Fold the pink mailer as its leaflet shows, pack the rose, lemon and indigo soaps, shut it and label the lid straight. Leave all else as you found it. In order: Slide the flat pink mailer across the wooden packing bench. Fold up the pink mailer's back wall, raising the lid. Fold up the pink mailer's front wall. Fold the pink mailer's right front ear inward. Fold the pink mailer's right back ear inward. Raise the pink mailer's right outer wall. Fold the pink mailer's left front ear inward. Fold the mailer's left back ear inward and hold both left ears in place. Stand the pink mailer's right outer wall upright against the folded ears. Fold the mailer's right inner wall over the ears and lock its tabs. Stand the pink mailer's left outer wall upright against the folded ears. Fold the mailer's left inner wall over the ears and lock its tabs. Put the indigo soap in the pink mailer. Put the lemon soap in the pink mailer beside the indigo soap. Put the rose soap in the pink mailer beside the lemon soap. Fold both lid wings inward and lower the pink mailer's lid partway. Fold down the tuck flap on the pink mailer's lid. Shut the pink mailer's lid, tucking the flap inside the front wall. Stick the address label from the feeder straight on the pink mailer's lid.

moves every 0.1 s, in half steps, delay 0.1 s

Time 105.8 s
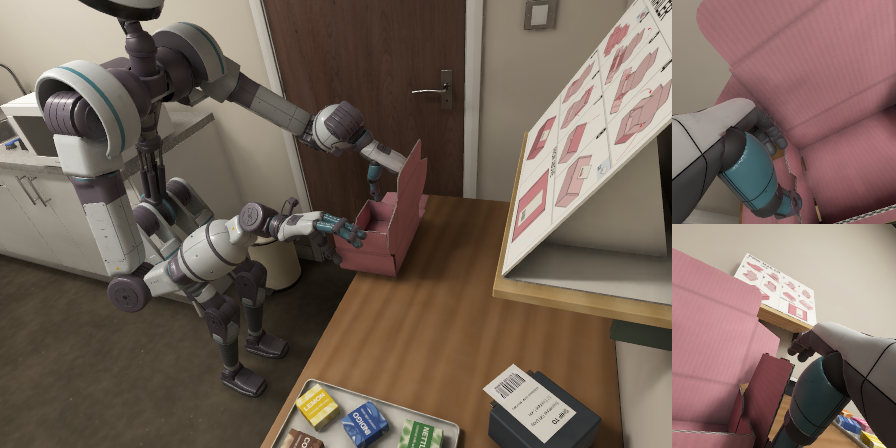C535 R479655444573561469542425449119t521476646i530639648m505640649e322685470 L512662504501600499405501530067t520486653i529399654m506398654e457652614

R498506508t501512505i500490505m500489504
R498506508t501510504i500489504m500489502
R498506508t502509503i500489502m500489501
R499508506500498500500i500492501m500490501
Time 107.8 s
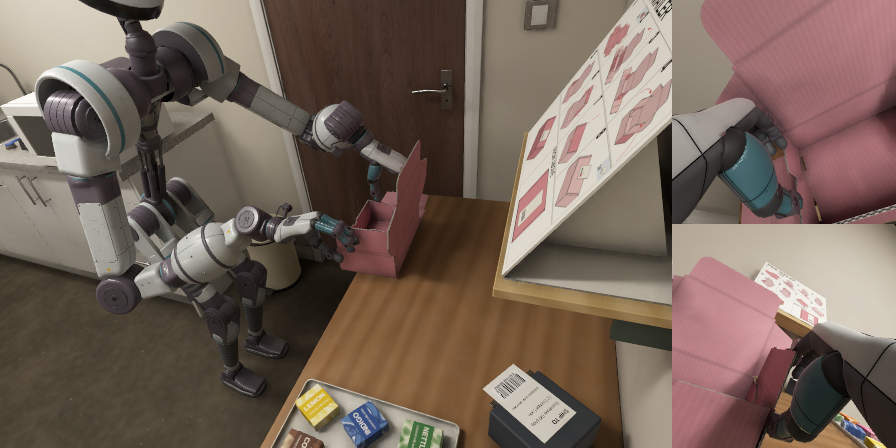C535 R476660451572562469550422461072t520511653i530603655m506604654e315683465 L512662504501600499405501530067t521486653i529399654m506398654e457652614

R509498512475476515500t501497500i500499500m500499500
R511498513475474515500t501518501i500491500m500495500
R512498512474474517500t501535499i500482499m500491499
R512500512474474517500t502543495i500477497m500488498
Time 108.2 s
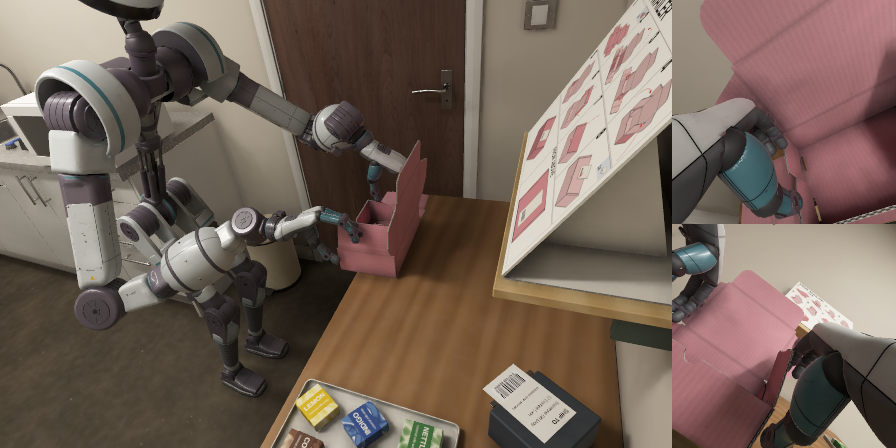C535 R477659454572562469561422486078t522504653i530602655m506603655e315675444 L512662504501600499405501530067t521486653i529399654m506398654e457652614

R513500513476474516500t499496500i500507500m500504500
R513504513476474516500t500480501i501517500m500509501
R515508514476472516500t501472502i501522501m500509501
R516512512476472516500t501486500i501514500
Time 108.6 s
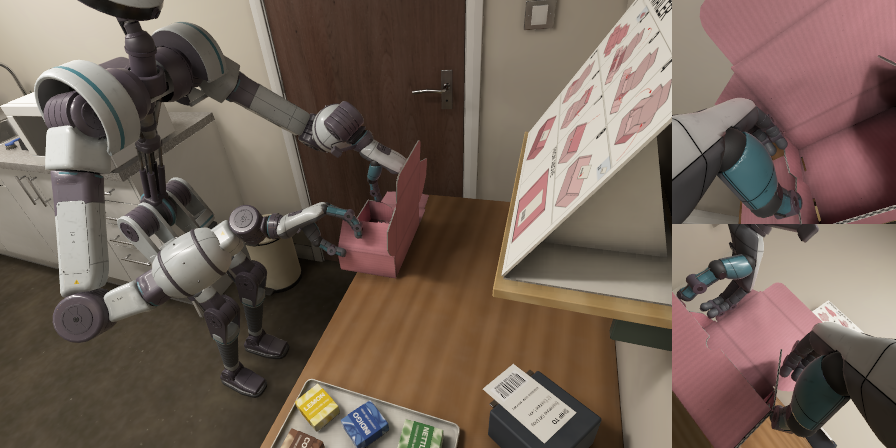C535 R479659456570565470570429511059t521520653i529598654m506601654e319664424 L512662504501600499405501530067t520485653i529399654m506398654e457652614

R514518508479476516500t500498500i501508500
R511522504484480516500t500503500i501503500
R508518502491488511500t500504500i501500500
R506508501497494505500i501497500
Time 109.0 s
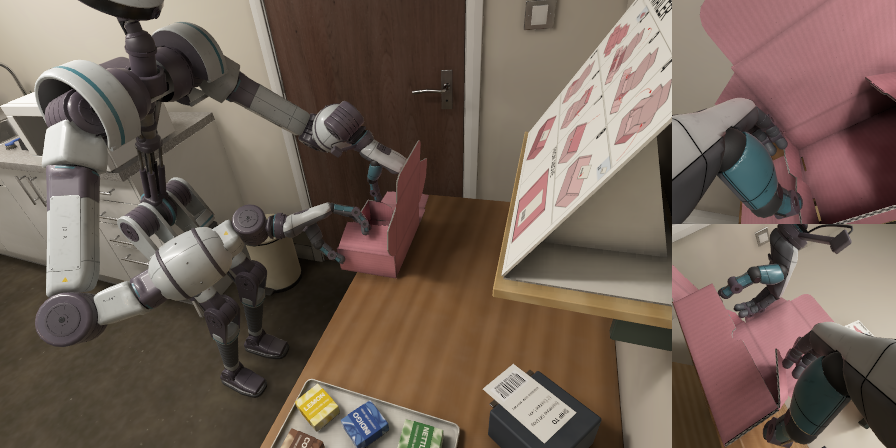C535 R481662458568567471573440534079t521509653i529612654m506604654e325652410 L512662504501600499405501530067t521485653i529399654m506398654e457652614

Ri501496500
Ri501494500
Ri501494500
Ri501493500
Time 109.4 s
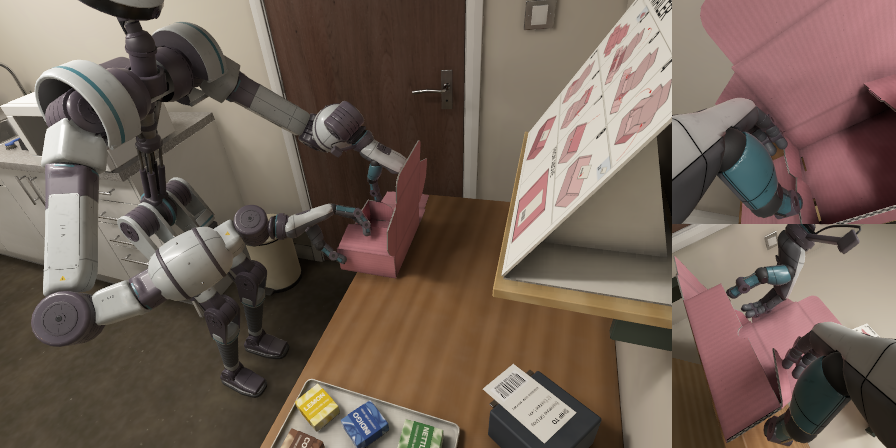C535 R481663459568568472573442536076t522511653i530610654m506604654e326650408 L512662504501600499405501530067t521486653i529399654m506398654e457652614

hold
Ri500494500
Ri500495501
R503506499499500502500t500503500i499495500m500497500
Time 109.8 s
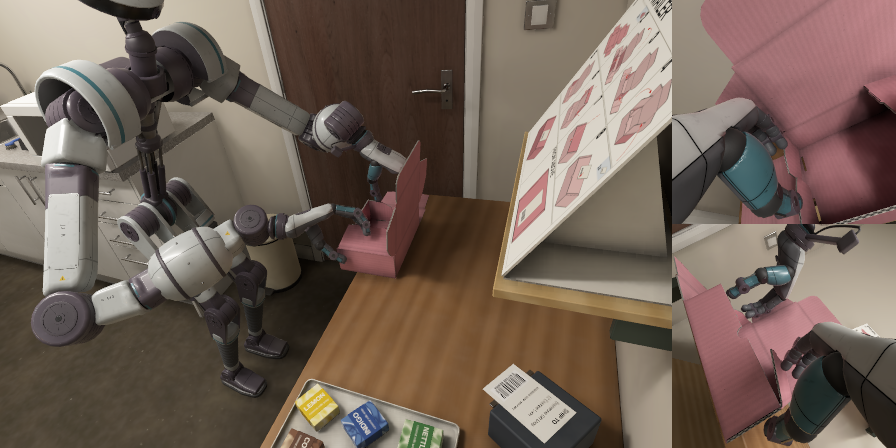C535 R481663459568568472573442536073t522511653i531606654m506604654e326650408 L512662504501600499405501530067t521485653i529399654m506398654e457652614

R503510499497498505500t500505500i500494500m500495500
R504514500494494510500i500495500m500495500
R508516498492490514500t500505500i500495500m500495500
R511518497491488516500t500504500i500495500m500495500
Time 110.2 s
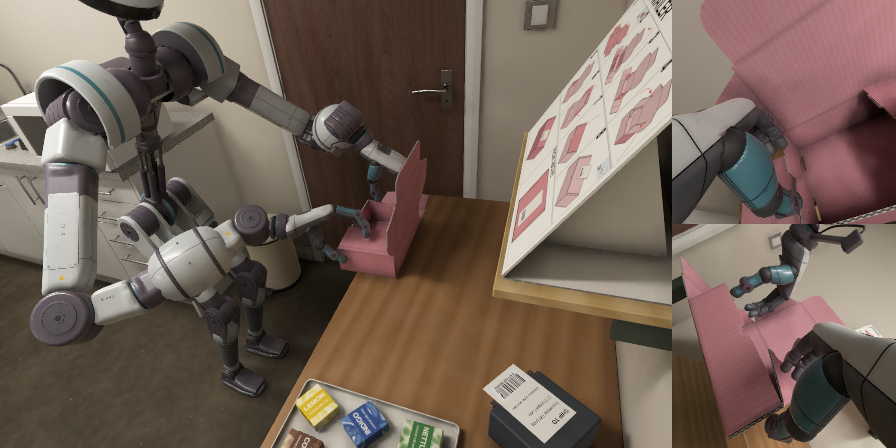C535 R481664459566569471574445539065t522515653i530602654m506600654e327648406 L512662504501600499405501530067t521485653i529399654m506398654e457652614

R512518495491486516500t500504500i500495500m500495500
R512522495490486517500t500504500i501500500m500495500
R511528497489484519500t500504500m500495500
R513532498487480522500t500504500m500495500
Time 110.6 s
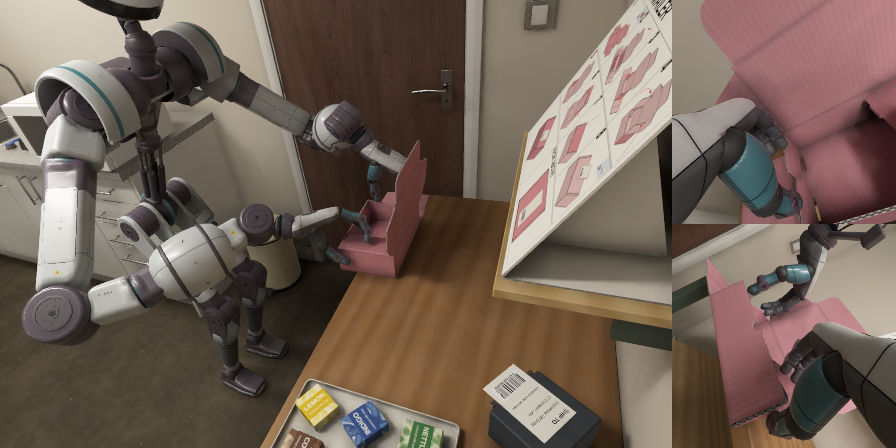C535 R482667459562573472575455549056t522519653i529599654m506594654e333639399 L512662504501600499405501530067t521485653i529399654m506398654e457652614

R512534495487478527500t500504500i500501500m501500500
R511536493487478527500i499497500m501499500e557422459
R507534492489480526500t500504500i499496500m500498500e551430468
R505530491493482524500i500495500
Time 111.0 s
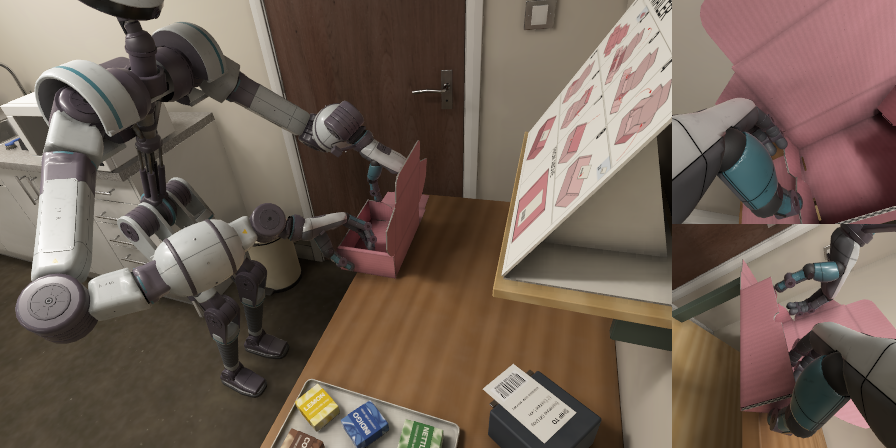C535 R483673458554579473572473564053t522524653i530600654m506594655e342626392 L512662504501600499405501530067t521486653i530398654m506398654e457652614

R503522490497486524500t500504500i500496500m500495500
R503516490498488522500t500504499i500496500m500495499
R503510490500490521500i500497500m500495499
R504508493503494515500t500503499i500497499m500495499
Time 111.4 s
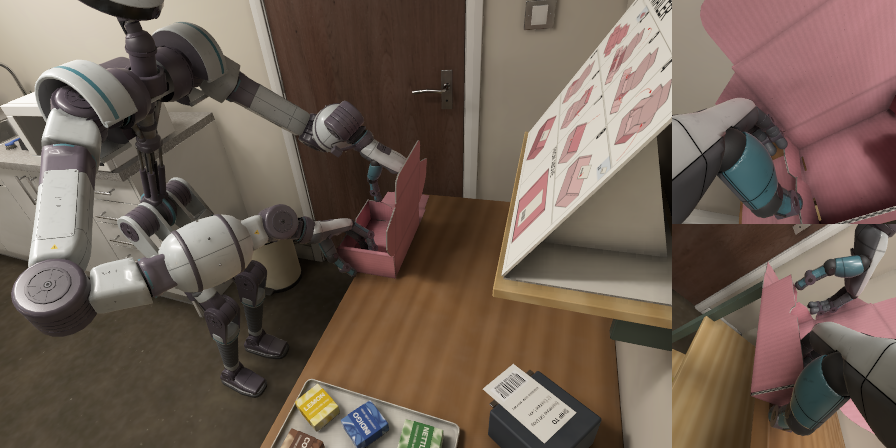C535 R483677457545586474568486572044t522528653i530594654m505591655e350616387 L512662504501600499405501530067t521486653i529399654m506398654e457652614

Ri500498500
hold
Rt500501500i500498500
R504504498500500500500t500501500i500498500 L504502498500500500500
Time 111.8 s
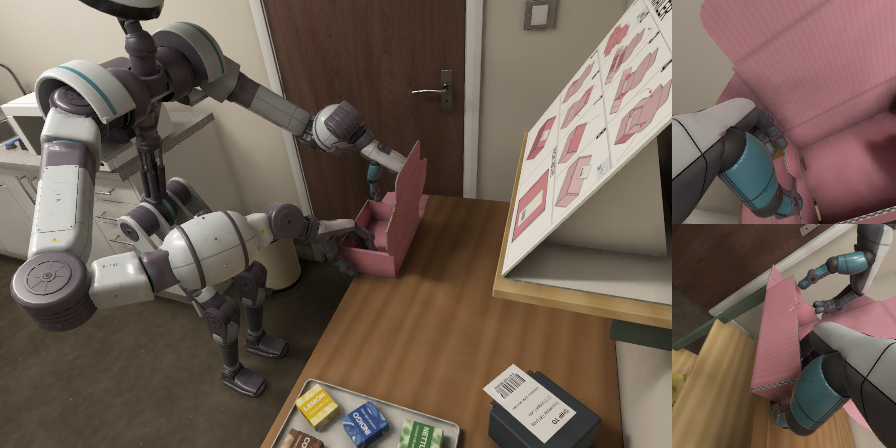C535 R483678457540589477567489574039t522531652i529593654m505588654e353612386 L512662504501600499405501530067t521486653i529398654m506398654e457652614

Ri500497500m501497500
Rt500502500 L504504498
Rm500497500
Rt499502500i501498500
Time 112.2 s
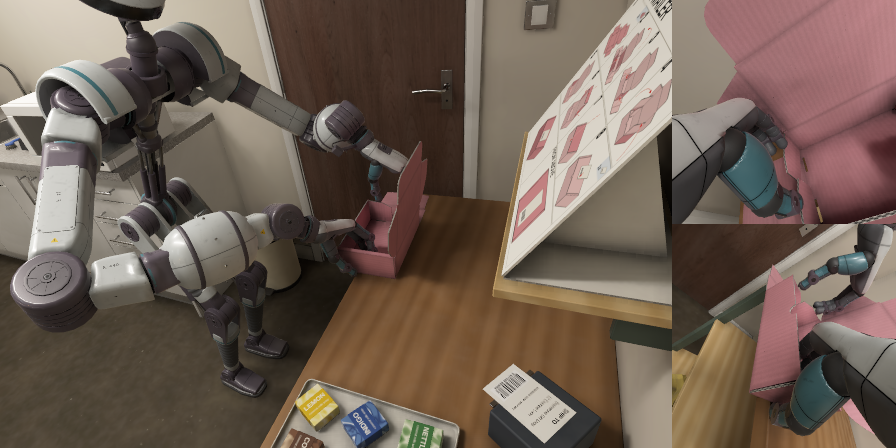C535 R483678456540589477566489574037t523531652i529591654m506586654e352612386 L512662503501600499405501530068t521486654i530398654m506397654e457652614

R502504501t499502500m500497500 Lt500501500m500499500
Rt499503500i500498500 Li500499501
Rt499505500i500497500m500497500 L500506500
R502506501t500506499i500496499m500496499 L497514501
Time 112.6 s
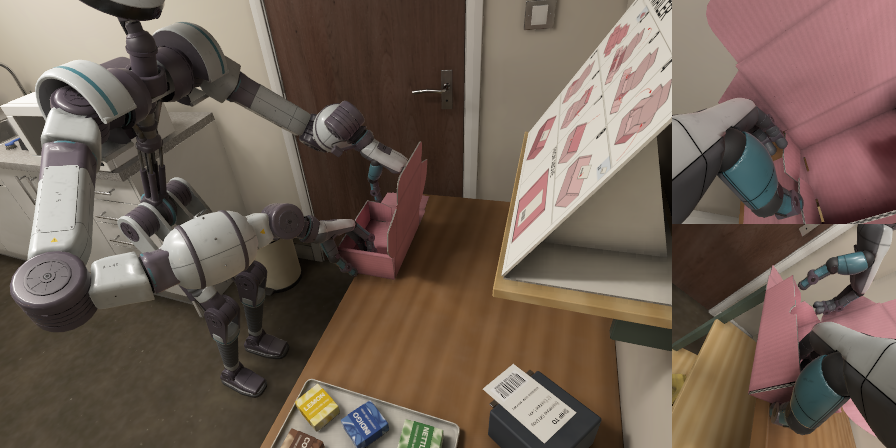C535 R483678456540589476567490574035t522532652i530589654m506585654e352612386 L512662503501600499405501530069t521487654i530397654m506397654e457652614

R503508499501498503500t500508499i500495499m500495499 L495526501502500501500
R504506498499494506500t501509498i500495499m500495499 L494528503
R505504496497490510500t501509498
R506504494494484510500t501510498i501495499m500495499 Lt500505500i501500499
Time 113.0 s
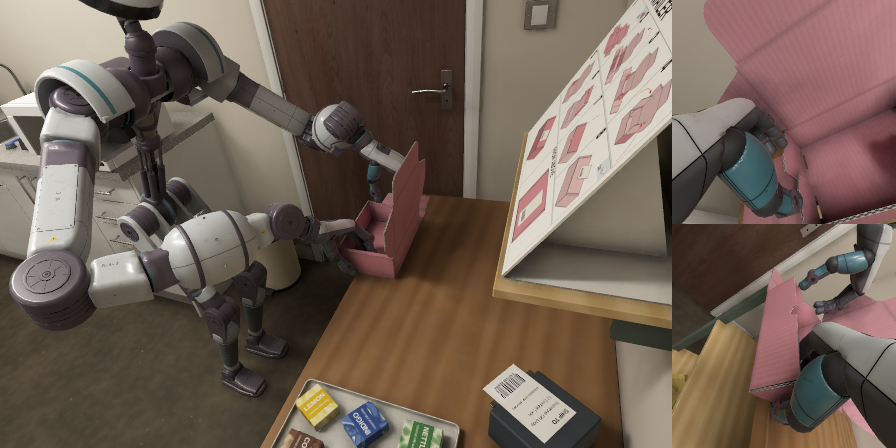C535 R483678456539589477565491575030t522534653i529587654m506583654e353611386 L511662504501600499405501530067t522484653i530396655m506397654e456652614

R507502495490478508500t500510498i501494499
R506504497489476507500t500511498i501493499m500495499 Lt499507500
R506504497489476507500t499511497i500492499m500495498 L500526500t499507500i500501500
R506504497490476508500t498513497m500494498 Lt499508500
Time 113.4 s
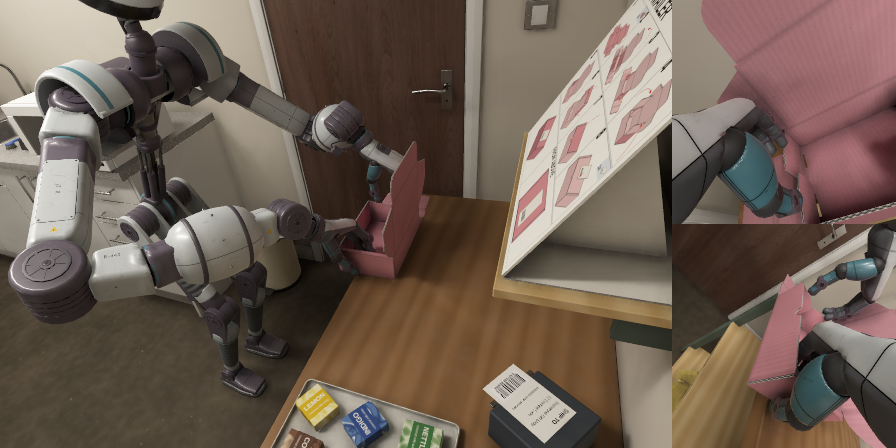C535 R483677455538590478555498584025t524537652i529585653m506580654e358605385 L511662504500600499404500530067t522483653i530396654m506397654e456652614

R508504498490476508500t498513496i501493499 Lt499509500
R508504498491482507500t498514496i501494499m501494498
Rt497514496i501494499m501494499 Lt499509501i500501501
Rt497515496i501493499 Lt498510501
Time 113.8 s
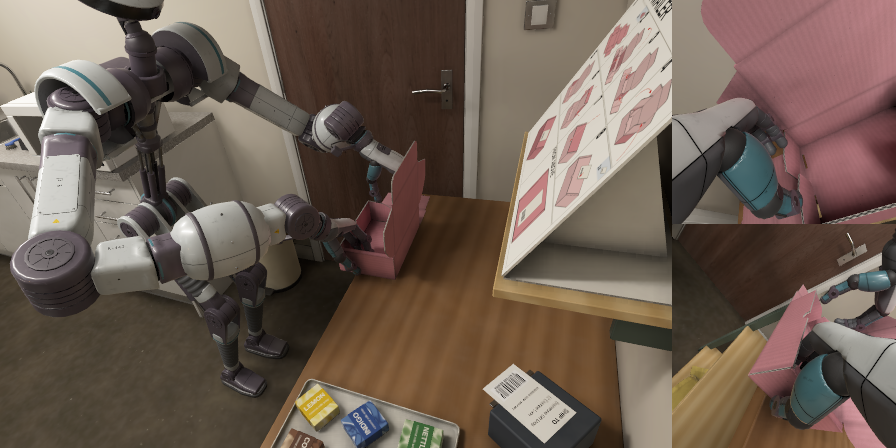C535 R484677455538590478541505591018t525540652i529580653m506577653e362600385 L511662504500600499404501529067t522484653i530397654m506397654e456652614

Rt497516495i501493499m500495499 Li499501501
Rt497517494i500494499m500495498 Lt498511500
Rt497518494i500494499m500494498
Rt497519494 Lt498511500
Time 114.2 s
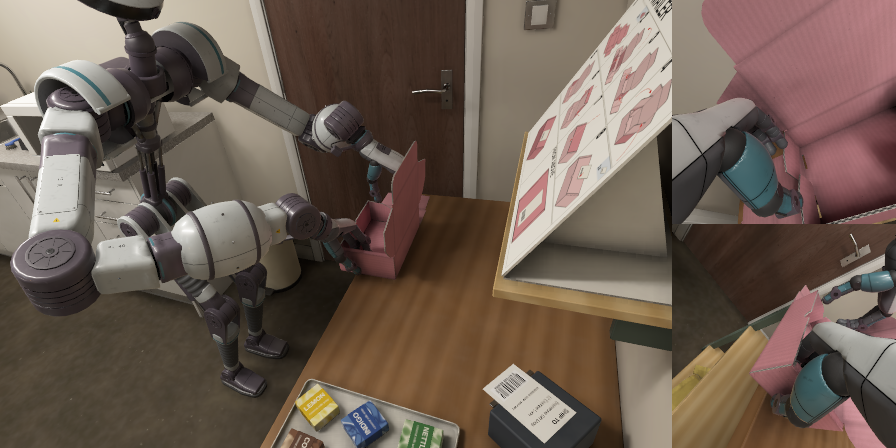C535 R484677454537590478541506591011t525543652i529575652m506573653e362600385 L511662503500600499404501529067t522485653i529397655m506397654e456652614

Rt498520493i500495499m500495499 Lt498511500
Rt498521493i500495499m500495499 Lt498511500i501499500
Rt499522492i500495499m500495498 Lt498511500
Rt499523492i500495499m500494498 Lt498511500
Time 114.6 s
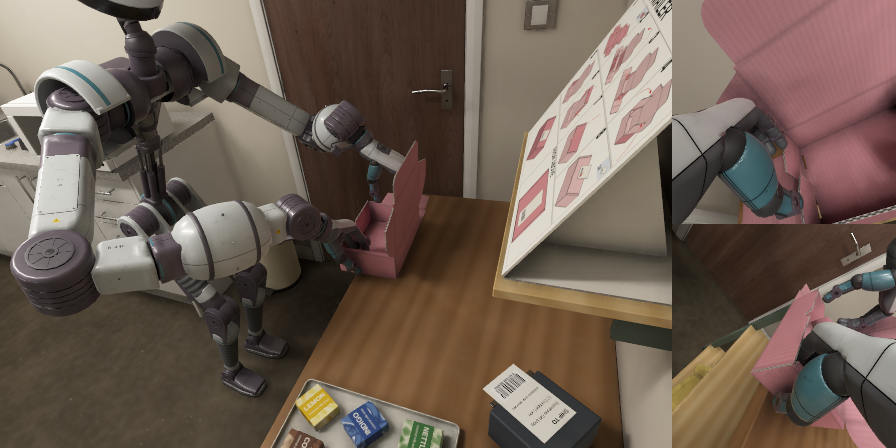C535 R483677454537590478541506591005t524545651i529571652m506570653e362600385 L511662503500600499404501529068t522486653i529398655m506397654e456652614

Rt499524491i500494498m500493497 Lt498511500
Rt499525490 Lt498511499
Ri500493498 Lt498511499
Rt500522491i500494498 Li501498500
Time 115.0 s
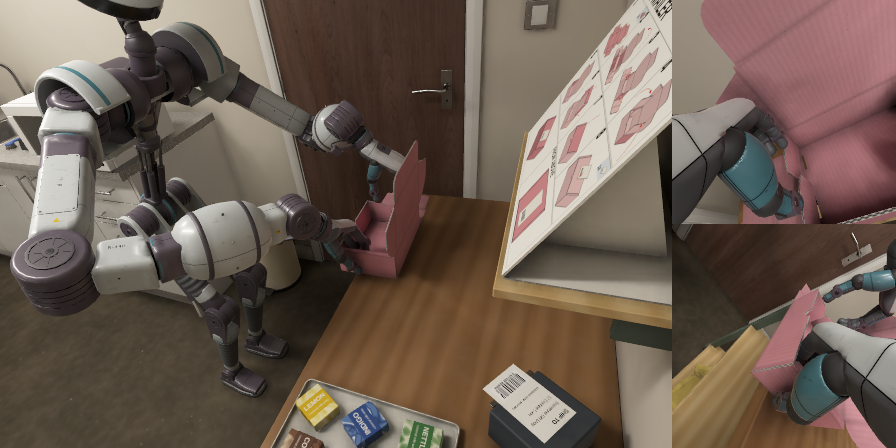C535 R483677454537590477540506591004t523546652i529570652m505570653e362600385 L511662503500600499404501529070t522487653i530398655m506397654e456652613

Rt500510497i500498499m500497499
Rt501500500i500501500m500501500
Rt500499500
Ri500502500 Lt498509500i500498500
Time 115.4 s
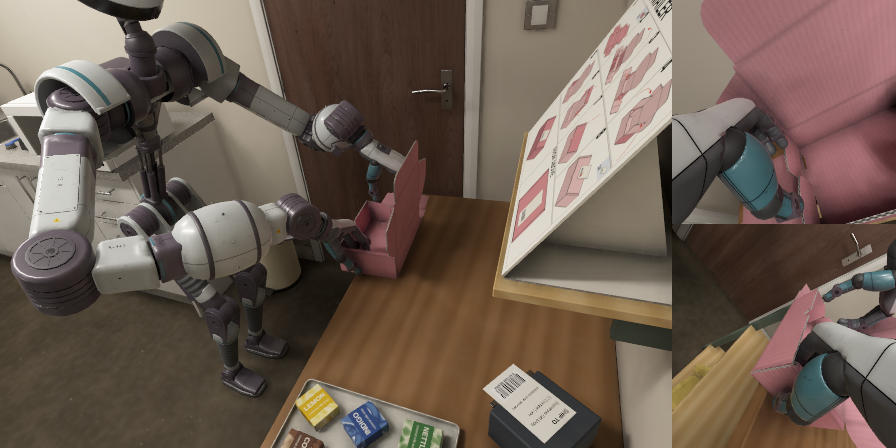C535 R484677454537590477540506591007t523543653i529571652m505570653e362600385 L511662504500600499404500529072t521489653i530397655m506397654e456652613

Rt500501499m500501500 Lt498508500
Rt500501499i500503500m500503500 Lt498507500m500499500
Rt499496499i500508501m500509500 Lt499505500
Rt498493500i501514502m500513501 Li500498500
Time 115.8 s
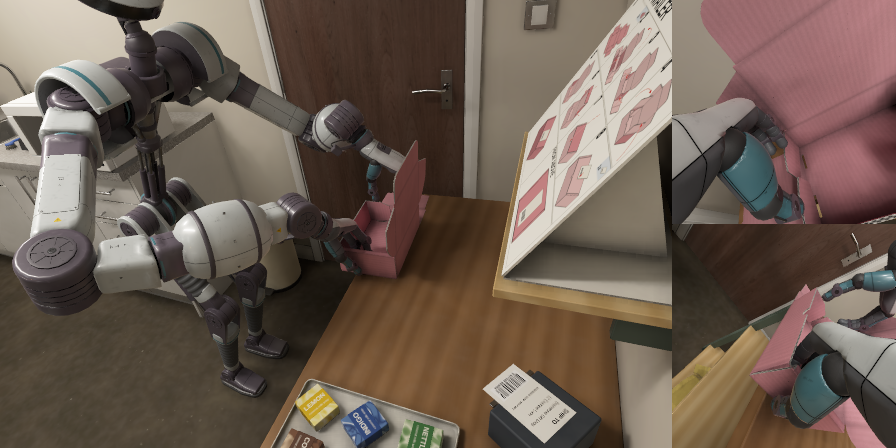C535 R484677455537590477540506591013t523540652i529573652m505573653e362600385 L511662504500600499404500529074t521491653i530397654m506397654e457652613

Rt498492500i501516502m500509501 Lt499503500
Rt498495501i501515502 Lt499503501
R503504499t499498501i501512502 Lt499502501
R503502499i501510502
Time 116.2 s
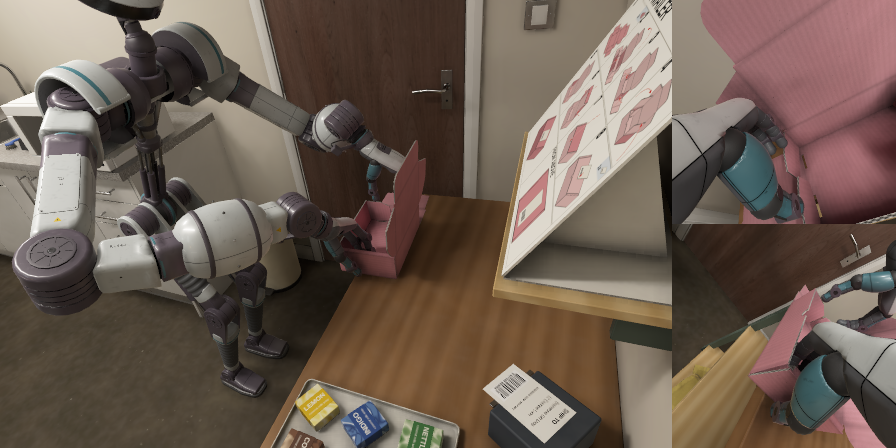C535 R484677455538590478540506591033t521532653i529587653m505583654e362600385 L511662504500600499404500529073t521490653i530397654m506396654e457652613

Rt500501500 Lt499503500
R504504500m501499500
Ri501503501
Ri501502501m501498500
